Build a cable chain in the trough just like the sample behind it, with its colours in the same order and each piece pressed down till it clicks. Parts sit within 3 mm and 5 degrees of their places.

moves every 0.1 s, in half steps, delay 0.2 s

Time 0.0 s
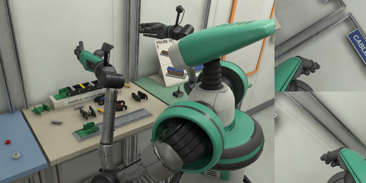C527 R508567542401510498499506600096t515488623i521606624m504606625r487607622l472604602e583640537 L465569473512483598599500488096t515512623i521394624m504394625r487393622l472396602e485655386

hold
B500502495
B501506484
B502512468
L498500497 B503518453
R498498497 B503522441
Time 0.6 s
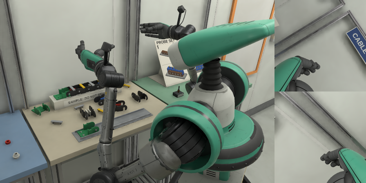C527 R513567544401510503503506600096t515488623i521606624m504606625r487607622l472604602e587640535 L466569477517483597599500483096t515512623i521394624m504394625r487393622l472396602e482655388

B504525433
B505527428
B505527428
B504524434
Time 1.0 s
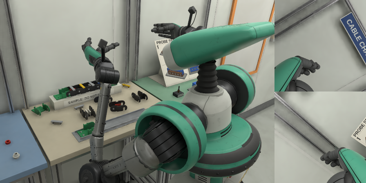C527 R530567545403510521522506597096t515488623i521606624m504606625r487607622l472604602e601640523 L472569488535483592594500465096t515512623i521394624m504394625r487393622l472396602e471655399

B504521443
B503517455
B502511470
hold
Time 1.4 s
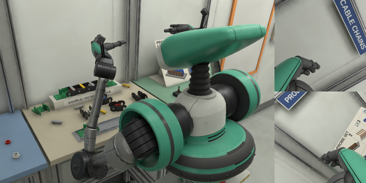C527 R546567544408510538538506592096t515488623i521606624m504606625r487607622l472604602e612640510 L478569498550483585586500449096t515512623i521394624m504394625r487393622l472396602e463655410

hold
hold
hold
hold
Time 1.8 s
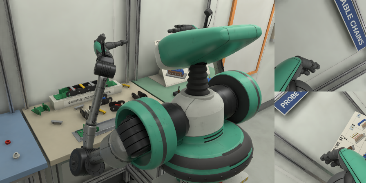C527 R548567544409510540540506591096t515488623i521606624m504606625r487607622l472604602e614640508 L480569499552483584585500447096t515512623i521394624m504394625r487393622l472396602e462655411

hold
Lr500502500
Li501500500m501500500r500520501l501508504
Li502500500r501551487l503537506
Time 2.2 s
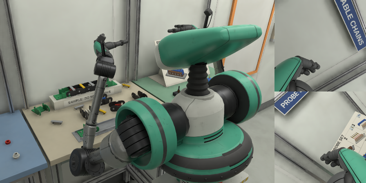C527 R548567544409510540540506591096t515488623i521606624m504606625r487607622l472604602e613640508 L479569499552483584585500448096t515512623i521394624m504394625r487394622l472396602e462655411

Li502500500m502500500r502561457l507561486
Lr502539448l506551460
Lr502513465l504524457
Lr501501488l500503476
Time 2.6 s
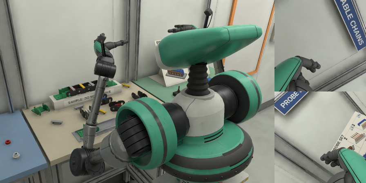C527 R548567544409510540540506591096t515488623i521606624m504606625r487607622l472604602e613640508 L480569499552483584585500448096t515512623i523395624m506394625r489459581l479458588e462655411

Ll500500492
L501502502498500501500t500498501i500506501m500503500r500499496l500499495
L505518509491504505500t500492501i500511501m500508500
L507534517484506512500t500489501i500513500m500512500
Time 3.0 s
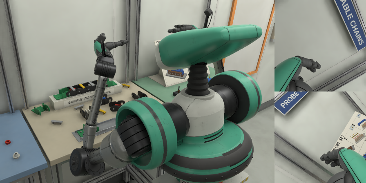C527 R548567544409510540540506591096t515488623i521606624m504606625r487607622l472604602e613640508 L480570499552483584585500448096t515512623i523397625m506395625r490460568l479461562e462655411

L509548525473510518500t500488501i501505500m500512500
L512554530467514523500t500495500i501504500m500505500
L513556532461516529500t500499500i500502500m501500500
L513556532457518534500t500493500i500506500m500503500r500500499l500500499
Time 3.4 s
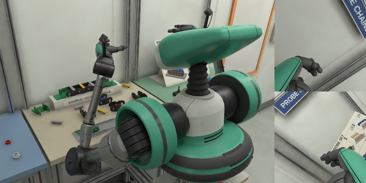C527 R548567544409510540540506591096t515488623i521606624m504606625r487607622l472604602e613640508 L482580504558504581581500442076t515499625i524408625m506408625r490460566l479461560e457652410

L513554532456518536500t500498500i500501500m500502500r499500500
L513552532457518538500t500494500i500502500m500504500r500500499
L514548529458518540500t500501500i500498500m500501500r500500501l501500500
L514546529459520542500
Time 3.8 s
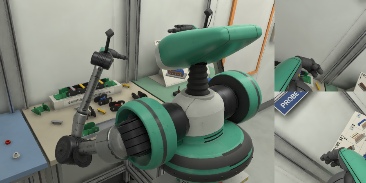C527 R548567544409510540540506591096t515488623i521606624m504606625r487607622l472604602e613640508 L485593510562543566573500432069t515495625i524412625m506410625r490460565l478461559e450640413

L515546531462520542500m500499500
L517546530465518543500
L519546529466518545500t500501500
L517546530467518547500
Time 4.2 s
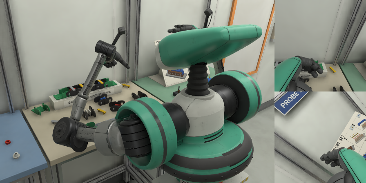C527 R548567544409510540540506591096t515488623i521606624m504606625r487607622l472604602e613640508 L487605516551576541562500422071t515496625i524410625m506410625r490460566l479461559e449628422

L519548529469518547500
L519550529470518549500
L521552529472518548500e527452542
L521554529473516550500e526442538
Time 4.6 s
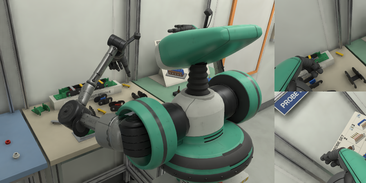C527 R548567544409510540540506591096t515488623i521606624m504606625r487607622l472604602e613640508 L490616521524596515551500414072t515496625i524410625m506410625r490460566l479461559e453618432

L521558529476516551500e532450537
L521562529479518551500e544468541
L524568530479518551500e551484540
L524572530480518550500e555492540
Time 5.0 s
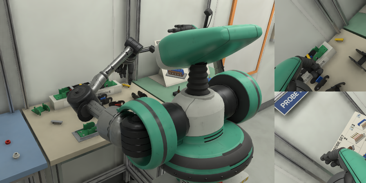C527 R548567544409510540540506591096t515488623i521606624m504606625r487607622l472604602e614640508 L493629526488599495540500408072t515496625i524410625m506410625r490460566l479461559e461608440

L521574529486516545500e550500531
L519570526490514538500e548498528
L514560517493508525500e533492518
L509546508498504513500e519498510
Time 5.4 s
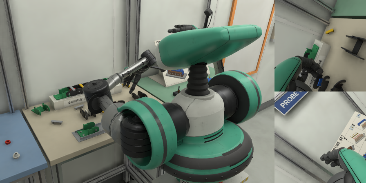C527 R548567544409510540540506591096t515488623i521606624m504606625r487607622l472604602e613639508 L495643532455588486529500404072t515496625i524410625m506410625r490460566l479461559e472607448

L504526502500502504500
hold
hold
hold
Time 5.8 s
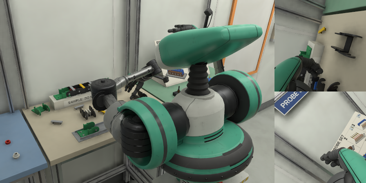C527 R548567544409510540540506591096t515488623i521606624m504606625r487607622l472604602e614640508 L496650533450585486527500404072t515496625i524410625m506410625r490460566l479461559e475607449

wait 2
L491510496
L480520493
L471526489
L468528488
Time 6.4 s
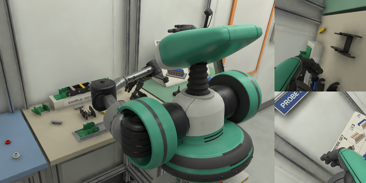C527 R548567544409510540540506591096t515488623i521606624m504606625r487607622l472604602e614640508 L495651533450585486527500404072t515496625i524410625m506410625r490460566l479461559e473608448

L469530490
L473530490500498500500
L482528492
L484524496
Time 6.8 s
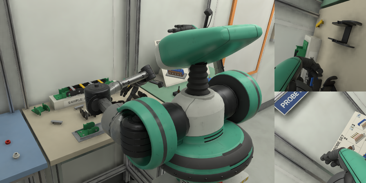C527 R548567544409510540540506591096t515488623i521606624m504606625r487607622l472604602e614640508 L489657531450585486527500404072t515496625i524410625m506410625r490460566l479461559e468611445

L489518497
L492512498
L496506498
hold
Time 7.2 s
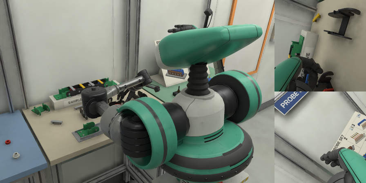C527 R548567544409510540540506591096t515488623i521606624m504606625r487607622l472604602e614640508 L486661530450585486528500404072t515496625i524410625m506410625r490460566l479461559e467613444

L500500500
hold
Lt500498500i500503500m500503500
Lt500493500i500509500m500508500
Lt500489500i500512500m500512500
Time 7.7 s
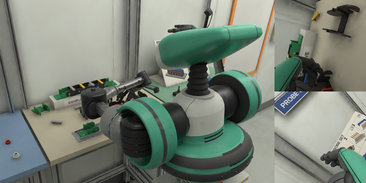C527 R548567544409510540540506591096t515488623i521606624m504606625r487607622l472604602e614640508 L485662529450585485528500404071t515496625i524411625m506410625r490460566l479461559e466614443

Lt500489500i500512500m500512500
Lt500490500i500505500m500507500
Lt500501500i499500500m500500499
Lt501490499i499505500m500504499r500500498l500500499
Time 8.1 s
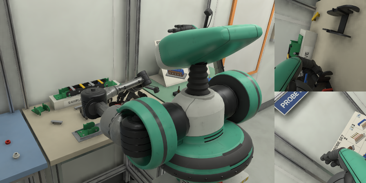C527 R548567544409510540540506591096t515488623i521606624m504606625r487607622l472604602e614640508 L485662529450585486528500404051t515488625i524422626m506422626r490460566l479461559e466614444

Lt501478496i499511498m500510497r500500497l500500497
Lt502471494i499514498m499514497r500500497
Li499514497r500500497l501500497
Lt502471493i499517497m499516496r500500497
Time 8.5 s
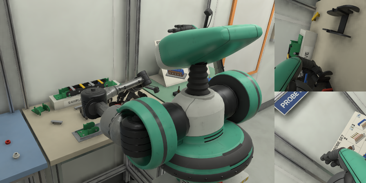C527 R548567544409510540540506591096t515488623i521606624m504606625r487607622l472604602e614640508 L485662529450585486528500404049t515486624i524423625m506422625r490460563l479460557e466614444

Lr500500497l501499498
Lr500500497l500500498
L499496498
L497478495t502470493r500499497l500500498
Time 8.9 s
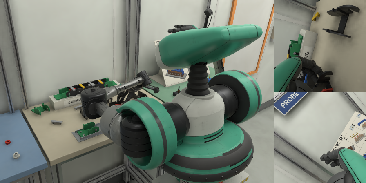C527 R548567544409510540540506591096t515488623i521606624m504606625r487607622l472604602e614640508 L485662529450585486528500404048t515486624i524423625m506423625r490460560l479460554e466614444

L495458487500504500500
L490456474500520500500e455474470
L481462463501536502500r499499499l500499499
L479472455501550502500
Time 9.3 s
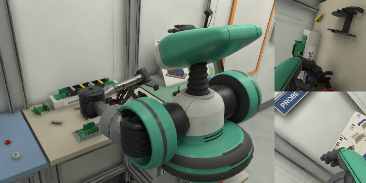C527 R548567544409510540540506591096t515488623i521606624m504606625r487607622l472604602e614640508 L484656527449585489522500402048t515486624i524423625m506423625r490459557l479460552e462610441

L478478453502558499500
L479482455502560499500r500499499l500499499
L481486458500560500500e439490413
L480488461500560500500e449488414
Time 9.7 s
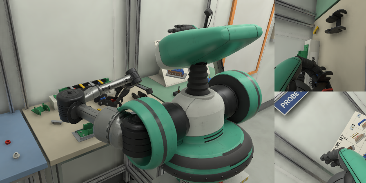C527 R548567544409510539540506591096t515488623i521606624m504606625r487607622l472604602e614640508 L480652519448585507488501401048t515486624i524423625m506423625r490458557l478459552e449609429

L481490463500562500500
L479490464500562500500
L480492465500562500500
L478492466502560499500
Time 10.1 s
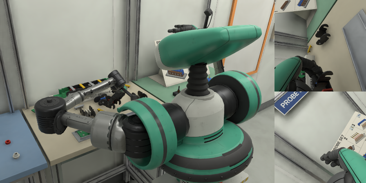C527 R548567544409510539540506591096t515488623i521606624m504606625r487607622l472604602e613640509 L476650511457585530442499418048t515486624i524423625m506423625r490458556l478458551e437607407

L479492468501560497500
L478492469499560498500
L479494471500560500500
L479494471502562499500
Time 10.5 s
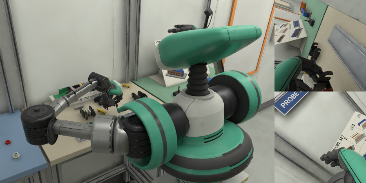C527 R548567544409510539540506591096t515488623i521606624m504606625r487607622l472604602e613640509 L473648504474585545413499451048t515486624i524423625m506423625r490458556l478458551e434607395

L479494471502562499500e500514493
L479496471502562499500e502510503
L480496470500562500500
L480498470500562500500
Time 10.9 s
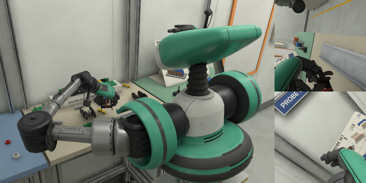C527 R548567544409510540540506591096t515488623i521606624m504606625r487607622l472604602e613640508 L469647498496585553400499493048t515486624i524423625m505423625r490458556l478458551e433610392

L478498469500562500500
L478500469500562500500
L478500466500560500500e507496537
L477502465498560501500
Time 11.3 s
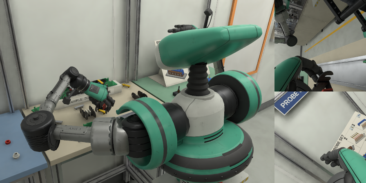C527 R548567544409510540540506591096t515488623i521606624m504606625r487607622l472604602e613640508 L466647492516585551405499532048t515486624i525423625m505423625r490458556l478458551e434612396

L476502463499558503500
L477504465501554502500
L478508466500546500500
L484518472498530501500
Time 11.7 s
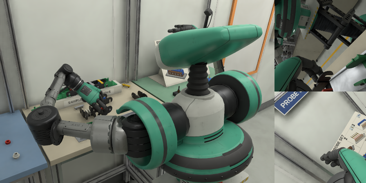C527 R548567544409510540540506591096t515488623i521606624m504606625r487607622l472604602e614640508 L462647483537585538430499571048t515486624i525423625m505423625r490458556l478458551e436612404

L489524481498516501500
L494516490498508501500
L498506497
hold
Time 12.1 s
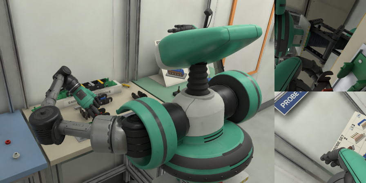C527 R548567544409510540540506591096t515488623i521606624m504606625r487607622l472604602e614640508 L459650478543585531442500581048t515486624i525423625m505423625r490458556l478458551e437613405

hold
L502506496498496504500
L503512494494494506500e496494493
L501512495
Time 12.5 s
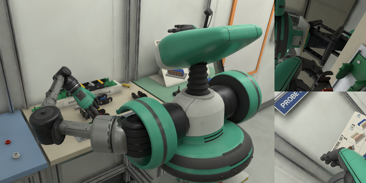C527 R548567544409510540540506591096t515488623i521606624m504606625r487607622l472604602e614640508 L459651478541586531441500581048t515486624i525423625m505423625r490458556l478458551e437613405

L502508499498498501500
L500508500
L500512500
L500516500
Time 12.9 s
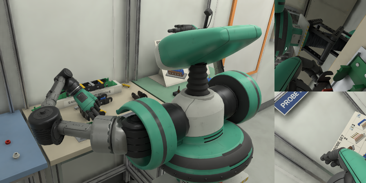C527 R548567544409510540540506591096t515488623i521606624m504606625r487607622l472604602e613640509 L459654478539587530439500580048t515486624i525423625m505423625r490458556l478458551e436613404

L502518499t501470493i497516496m501514496r500499500
L500520500
L500522500
L500522500
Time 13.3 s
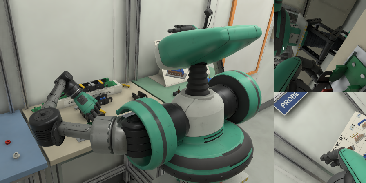C527 R548567544409510540540506591096t515488623i521606624m504606625r487607622l472604602e613640509 L460657478539587530439500580048t515486624i524424625m506423625r490457556l478458551e436614404

L500518500
L500516500
L500516500
L500514500
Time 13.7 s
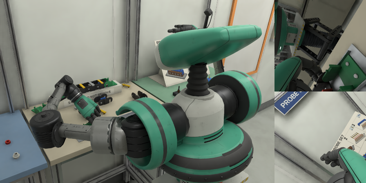C527 R548567544409510540540506591096t515488623i521606624m504606625r487607622l472604602e613640509 L459662478539587530439500580048t514486624i523424625m507423625r490457556l478458551e437616404

L500512500
L500512500
Lt504470494i499515498
hold
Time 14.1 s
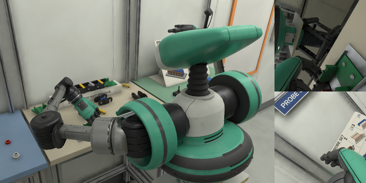C527 R548567544409510540540506591096t515488623i521606624m504606625r487607622l472604602e613640509 L459663477540587530439500580048t513487624i522424625m507423625r490457556l478458551e437617404

hold
L501504502
L501500502t506470493
L501496502
L501496502
L500496500
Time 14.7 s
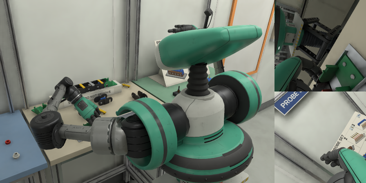C527 R548567544409510540540506591096t515488623i521606624m504606625r487607622l472604602e613640509 L459663477540587530440500580048t514487624i523424625m507423625r490457556l478458551e437617404

L500496500
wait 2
L500500500t501484498i499508499m499508499
L500504500t499500500i500501500m500501500
Lt500501500i500499500m500499500
Lt500501500i500498500m500499500
Lt501501500i500498500m500498500
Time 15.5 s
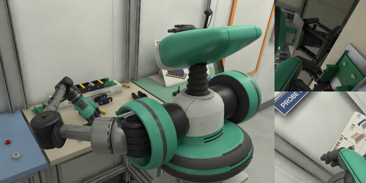C527 R548567544409510540540506591096t515488623i521606624m504606625r487607622l472604602e613640509 L459663477540587530440500580051t514488624i524423626m507422626r490457556l478458551e437617404

Lt501502500i500498500m500498500
Lt501507500i500493500m500491500r500502503l500501503
Lt500507500i500491500m500491500r500503504
L502496499t499500500i500497500m500498500r500500505l501502506
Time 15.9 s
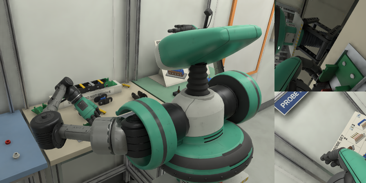C527 R548567544409510540540506591096t515488623i521606624m504606625r487607622l472604602e613640509 L459663478539587530439500580056t515490624i524420626m507419626r490457556l478458551e437617404

L506478506t500502500i500496500m500497500r500501504l500501503
L514460517500498500500t500502500i500496500r500500502l500500503e502480515
L532456539500488500500r500500502l500500502
L550462559500474500500i500499500r500500502
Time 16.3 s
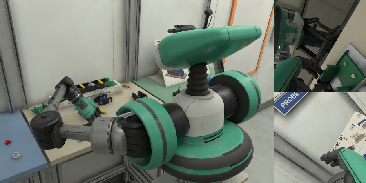C527 R548567544409510540540506591096t515488623i521606624m504606625r487607622l472604602e613640509 L460660479539587530439500579068t515495624i524412626m507412626r490459562l478460556e437615405

L563470574499460498500m499499500r500501503
L570476582501450497500r500500502l501500501e508496523
L571482584502442496500r500500502e506496515
L569484580503440498500e505496513
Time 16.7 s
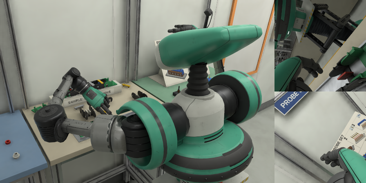C527 R548567544409510540540506591096t515488623i521606624m504606625r487607622l472604602e613640508 L471653492532587537424501564072t515497624i524410626m506410626r490460565l478460558e439614412

L569488576503440498500l500501501
L566490575503438498500
L566492575503438498500
L566494575503438498500e514476533
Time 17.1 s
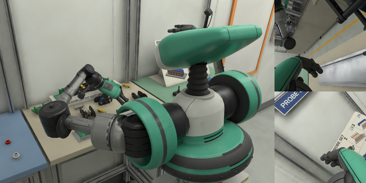C527 R548567544409510540540506591096t515488623i521606624m504606625r487607622l472604602e613640508 L485651510514586549404500527072t515497624i524410626m506410626r490460566l479461559e441613415

L570496578503440501500
L572498581503440501500
L575500584504442500500
L575502586504444500500
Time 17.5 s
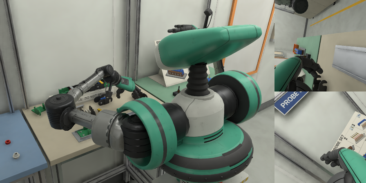C527 R548567544409510540540506591096t515488623i521606624m504606625r487607622l472604602e613640509 L497650526490586551402499482072t515497624i524410626m506410626r490460566l479461560e446606426

L569506580503454501500
L559510570503466501500e576480565
L540518551503478501500
L524522530503488501500
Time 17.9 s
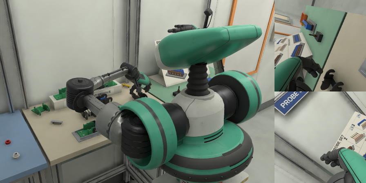C527 R548567544409510540540506591096t515488623i521606624m504606625r487607622l472604602e613640509 L511650543473585545414500448072t515497624i524410626m506410626r490460566l479461560e462600441

L510518513
hold
hold
hold
